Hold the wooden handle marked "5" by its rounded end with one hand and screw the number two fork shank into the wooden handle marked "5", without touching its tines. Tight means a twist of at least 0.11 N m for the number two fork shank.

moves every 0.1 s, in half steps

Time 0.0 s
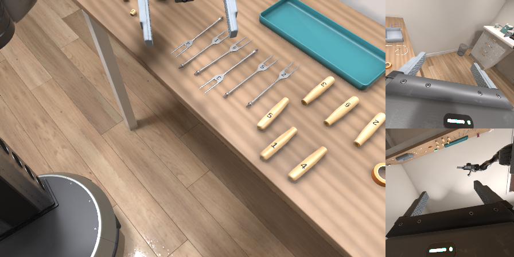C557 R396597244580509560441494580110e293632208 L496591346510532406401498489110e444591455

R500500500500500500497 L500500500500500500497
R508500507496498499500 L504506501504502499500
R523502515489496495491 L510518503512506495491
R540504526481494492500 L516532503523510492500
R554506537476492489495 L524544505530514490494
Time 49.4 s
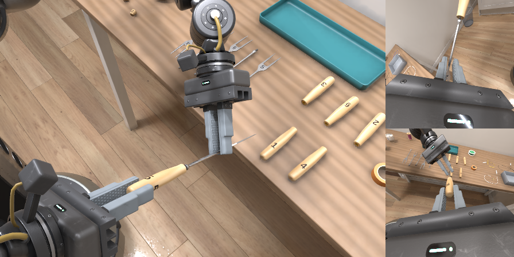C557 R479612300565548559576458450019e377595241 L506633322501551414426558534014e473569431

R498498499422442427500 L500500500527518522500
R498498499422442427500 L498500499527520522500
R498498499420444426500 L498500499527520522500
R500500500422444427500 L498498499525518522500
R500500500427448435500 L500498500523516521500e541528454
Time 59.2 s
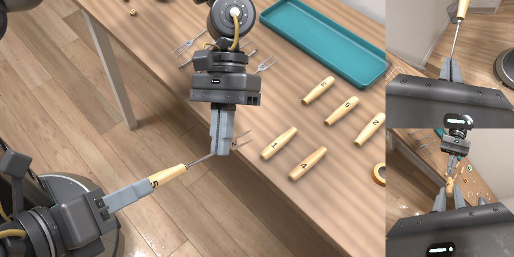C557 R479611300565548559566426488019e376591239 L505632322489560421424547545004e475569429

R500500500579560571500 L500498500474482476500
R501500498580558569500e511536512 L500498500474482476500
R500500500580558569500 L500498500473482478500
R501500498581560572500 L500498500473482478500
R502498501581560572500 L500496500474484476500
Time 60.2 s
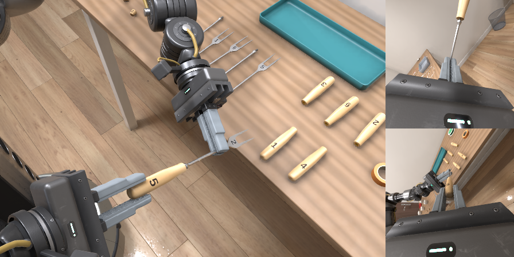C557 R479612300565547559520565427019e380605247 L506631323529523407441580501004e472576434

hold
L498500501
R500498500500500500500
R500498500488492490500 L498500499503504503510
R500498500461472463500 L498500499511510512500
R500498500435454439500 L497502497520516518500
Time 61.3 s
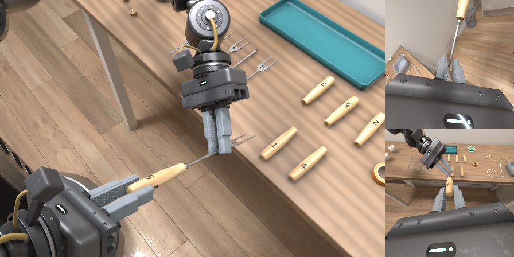C557 R479611300565547559575470441019e377596241 L505632322505548413427562530014e472569432

R499500498420442426500 L498500499526518524500
R499498498422442427500 L498500499526518524500
R498498499422442427500 L498500499527520522500
R500500500422442427500e487454488 L500500500527520522500
R500500500423446429500 L500498500525518522500
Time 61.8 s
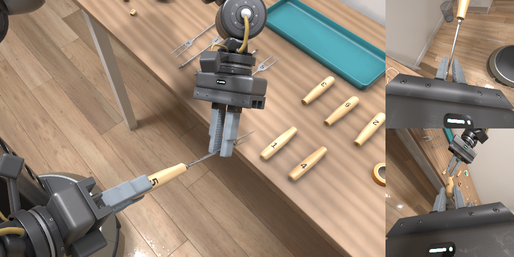C557 R479611300565547559546413518019e374586238 L505632322480565427424537553014e479571424

R500500500433452438500 L498498501523514519500e540532457
R498498499441458445500 L498498501520514516500
R498498499442458448500 L499498504518514518500
R499498498438454442500 L499498504520514518500
R498498499433450438500 L498496501522516519500
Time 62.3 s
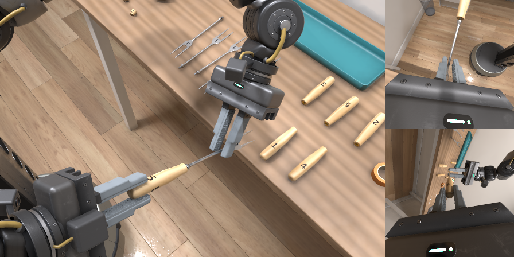C557 R479612300565547559487430570019e373577238 L505632323461571442427515567014e487571413

R498498499426448432500 L496498499525518520500
R498500499423444429500 L496500501527518522500
R500500500420442426500 L498500501526518524500
R500500500422442427500 L497500503524518524500
R500498500422442427500 L497500503524518524500
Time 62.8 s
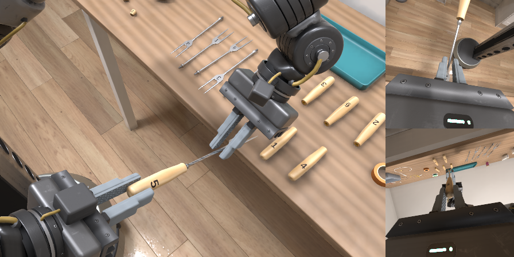C557 R479611300565547559430507571019e372568241 L505632324440572465438486577014e491556388

R498498499421442429500 L495500503525518522486
R498498499420442426500 L496500501527518522500
R498500499433452438500 L498500501522516519500
R500500500487490488500e502490509 L500500500505504504500
R500500500541530537500 L502500501487490488500
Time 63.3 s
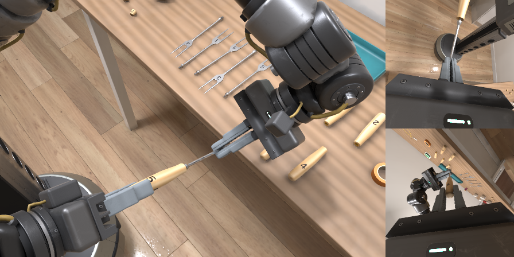C557 R479612299565547559430568523019e372561245 L504632323426566485452464580003e492553364

R499498504574554568500 L501498502475482478500
R498498506578558573500 L499498502474482476500e490508624
R498498499580560574500 L501498498474482476500
R499500496579558571500 L502500494473480478500
R501500496580560574500 L504500495473480478500
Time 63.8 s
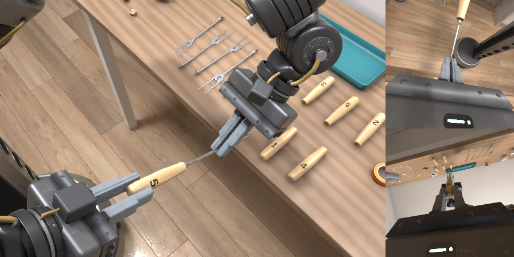C557 R479611300565547560437490577019e372570240 L504632323444573461436492576003e490556393

R500500500580560574500 L502500499473480478500
R499498502578558573500 L502500501475480478500
R498500499577558571500 L501500498475480478500e477562591
R499500498576556568500 L501500496475482478500e473550578
R499500498573554565500 L501502496477484479500e469526564
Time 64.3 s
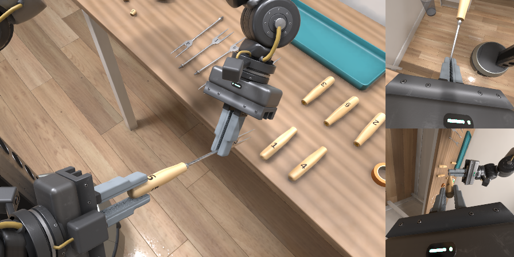C557 R479611300565547559504420560019e373581238 L505632323466570438426521564003e485570416

R499498498573554565500 L499502498477482479500
R500496500578556569500e507534504 L501500498477482479500
R499498502581558572500 L500498500476480476500
R499498502579558571500 L499500502476482476500
R499498502581558572500 L499500502474480476500
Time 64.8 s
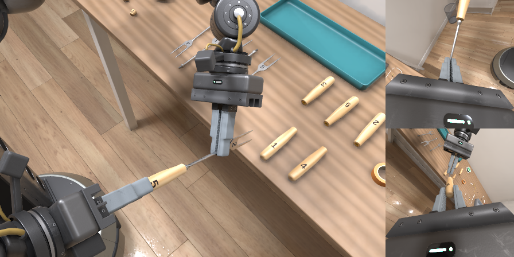C557 R479611300565548559566426488019e375590239 L505632322489560420424547545003e476570428

R500500500579558571500 L499500502476482476500
R500500500581560572500 L500498500476480476500
R500498500579560571500 L500498500476482476500
R500498500581560572500 L500498500474482476500
R501500498581560572500 L499498502474482476500
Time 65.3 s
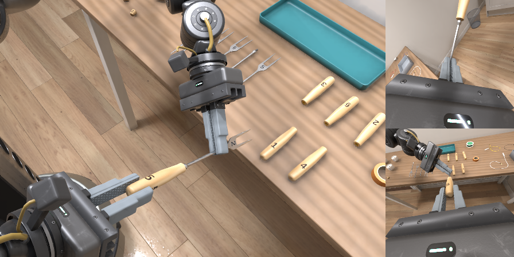C557 R479611300565548559566502425019e378599243 L505632322513541410430569521003e471570434

R502500499582560570500 L499498502476482476500
R501500498578558569500e504526514 L500498500475482478500
R501500498558542551500 L500498500482488484500
hold
R501500498507506504500
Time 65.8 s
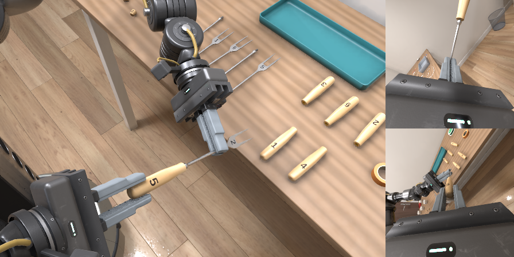C557 R479612300565547560520565427019e380604247 L505631322529523407440580501003e472576434

hold
hold
R500498500469478472500 L498500499508508509511
R500498500439456445500 L498502499518516518500
R498498499421444429500 L496500499525520522500
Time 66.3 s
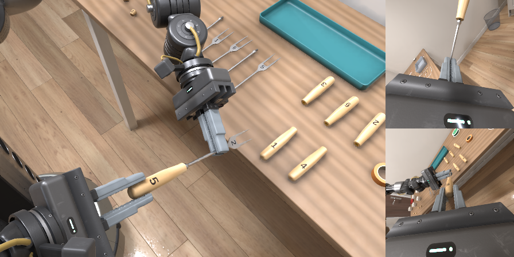C557 R479611300565547559539546420019e379602245 L506632322524529407436577508003e472573434

R498498499420442426500 L496502499526520524500
R498498499420442426500 L499502498526518524500
R500500500420442426500e488460476 L500502500526518524500
R500500500420442426500 L500500500527518522500
R498498499420442426500 L500500500527518522500
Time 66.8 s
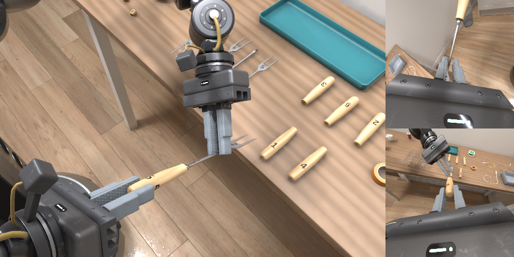C557 R479611300565547559575466444019e376593240 L505632322503549413427560531014e473569431

R498498499421442429500 L498500499527518522500
R499500498420442426500 L500500500526520524500
R501500498422442427500 L500500500526520524500
R500500500423444429500 L500498500525518522500
R500498500429450435500 L498498499523516519500e542536456
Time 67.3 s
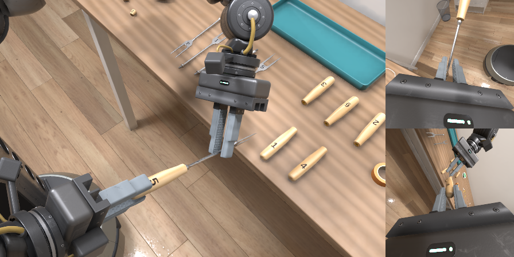C557 R479611300565547560544413521019e374584238 L505632322479565427424536554014e481573423

R498498499440456443500 L497498503520514516500e534518456
R498500499444460448500 L499498504518512516500
R498500499439456445500 L499498504520514518500
R498498499433452438500 L498496501522516519500
R498498499428448433500e497454510 L496498501523518521500
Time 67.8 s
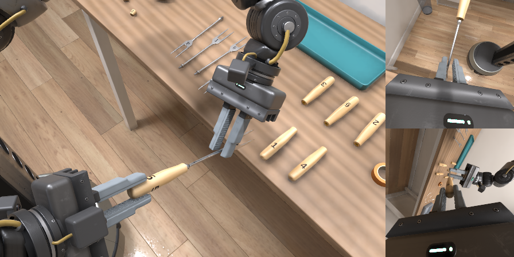C557 R479611300565547559478437574019e372576238 L505632323459572445428511568014e488568410

R500498500423444429500 L496500501525518522500
R500498500420442426500 L498500501526518524500
R500500500420442426500 L498500501527518522500
R498500499420442426500 L498500501527518522500
R498500499419442428500 L495500503525520522486
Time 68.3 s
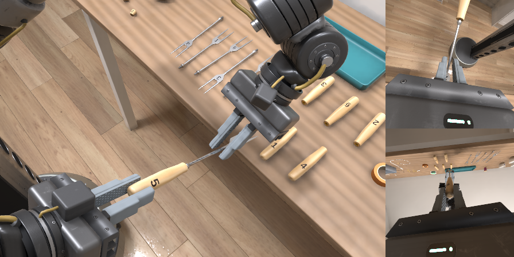C557 R479611300566547559427520565019e372565242 L504632323438572468440482578014e491554384

R498500499419442428500 L495500503526520524500
R500500500424444432500 L497500503524518524500
R500498500469476470500e500500500 L499500502510506509500
R500500500529520523500 L500500500490494491500
R497498503570548560500 L500498500477484479500
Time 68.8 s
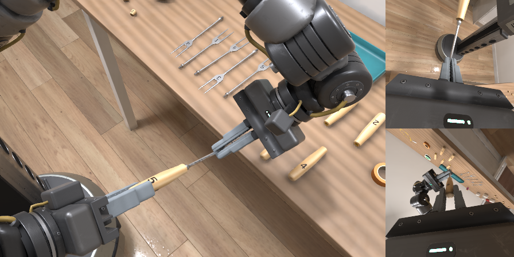C557 R479612299565547559427561531019e372562244 L504632323428567482450467580003e492553368

R497496503579556571500 L500498500474482476500
R499498502580558574500 L501498498474480476500
R501498498580558574500 L503500497473480478500e487528615
R501500498580558574500 L503500497475480478500
R500500500578558573500 L503500497475482478500
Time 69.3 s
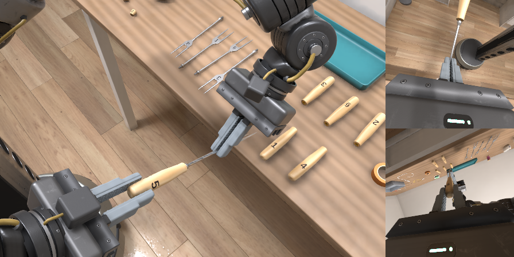C557 R479611300565547560439486578019e372572239 L504632323445573459435493576003e489558396

R498498501579558571500 L501500498475482478500
R498500499577558571500e500532492 L501500498475482478500
R499500498574556568500 L501502498475482478500e475562586
R500498500569552564500 L501502498477482479500
R500498500569552562500 L501500498479482479500e466516559
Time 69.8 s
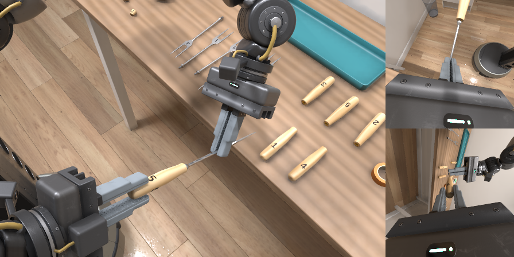C557 R479612300565547559505419559019e373581238 L505632323466570437426521564003e484572418

R498498499573554565500 L501498498477482479500
R498498499578556569500 L501500498478482477500
R498498499581558572500 L500500500474482476500
R499498502581558572500 L499500502476480476500
R500500500583560572500 L499500502474480476500
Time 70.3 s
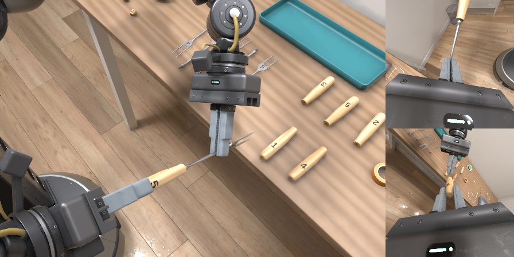C557 R479611300565548559570431480019e376591240 L505632322492558419424549543003e475570429

R500498500582560570500e506538508 L499498502476482476500
R501500498581560572500 L500498500476482476500
R501498498581560572500 L500498500474482476500
R500500500579558571500 L499498502474482476500
R502500501581560572500 L501498502474482476500
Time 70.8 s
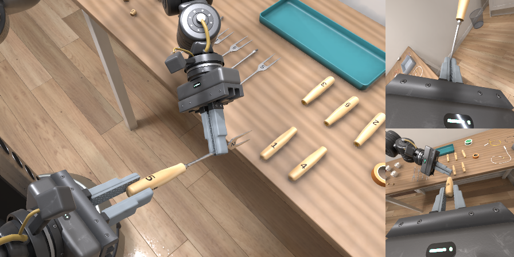C557 R479611300565548559566503425019e378599243 L505632322513541410430569521003e471571434

R501500498581560572500 L500496500474482476500
R501500498570552560500e508526515 L500498500478486481500
R501500498542530535500 L500498500487492488500
R501498498515512513500
hold
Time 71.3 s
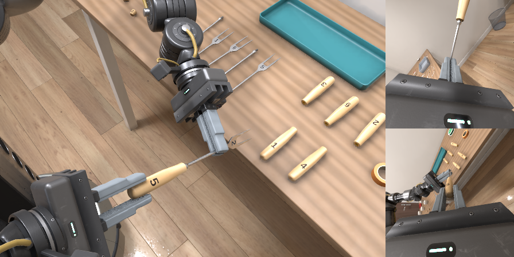C557 R479612300565547559520565427019e380604247 L505631322530523407441580501003e472576434

hold
R500500500471478473500 L498500499510508509511
R500500500439456445500 L496502499518516518500
R498498499422444427500 L498502499524520524500
R498498499420442426500 L498502499526520524500
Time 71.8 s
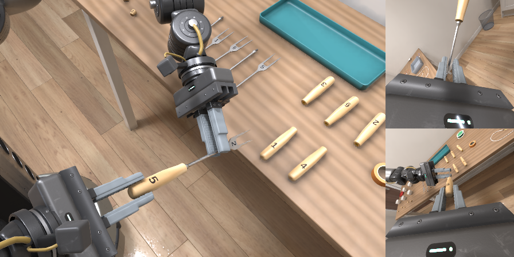C557 R479611300565547559552529419019e378601244 L505632322519534408434574513014e471572434

R498498499422442427500e485462475 L498502499527518522500
R500500500420442426500 L498500499527518522500
R498500499420442426500 L499502502527518522500
R498498499420442426500 L500500500526518524500
R498498499421442429500 L498500499526518524500
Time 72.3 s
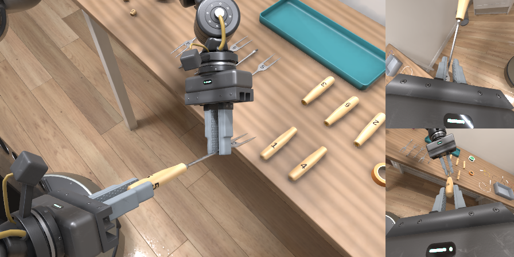C557 R479611300565547559575450457019e375591239 L505632322499553415426556536014e474570431

R500500500421442429500 L498500499526520524500
R500500500420442426500 L498500499527520522500
R501500498422444427500 L500500500527518522500
R499500498431450436500 L500498500523516519500
R498498499441458445500 L499498502520514518500
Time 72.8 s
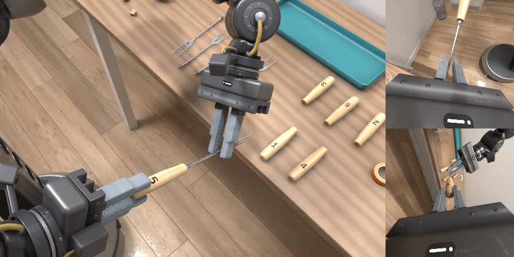C557 R479612300565547559526413542019e373582238 L505632322473568432425529559014e483574421

R498498499446462451500 L497498503518512516500
R500498500442458448500 L497498503518512516500
R498498499436454441500 L498496501520514516500
R498498499429448435500e495456509 L498498499523518521500
R498500499425446430500 L496500499525518522500
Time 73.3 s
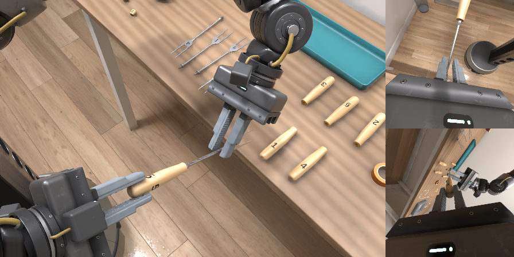C557 R479611300565547559467447579019e372574239 L505631323455573448429507570014e488565406

R501500498421442429500 L496500501524518524500
R500500500421442429500 L497500503524518524500
R499498502422442427500 L499500504526520524500
R498500499422442427500 L498500501527520522486
R498500499420442426500 L496500501527518522500
